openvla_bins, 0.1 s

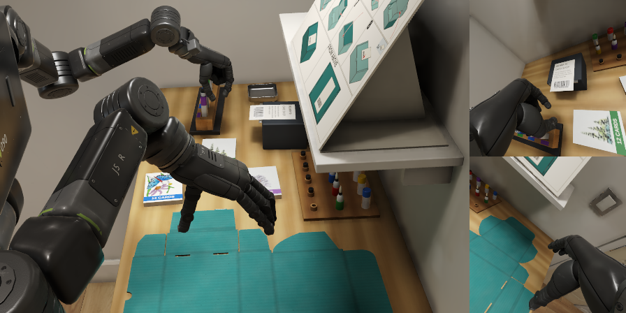R -14 92 868, 5 84 54, 99 -9 5, 96, tips 15 -12 123, 21 106 124, 4 106 125, -13 107 122, -28 104 102. L -39 -153 1492, 9 86 51, -87 32 -37, 9, tips 15 -30 124, 15 -64 125, 7 -43 74, -10 -40 66, -21 -39 59. Base. Camera 807, -5 -84 -54

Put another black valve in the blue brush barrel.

128 128 128 128 128 128 255 128 128 128 128 128 128 128 128 128 128 128 128 128 128 128 138 136 116 127 133 128 24 128 128 128 128 128 128 128 128 128 128 128 128 128 128 128 128 128 128
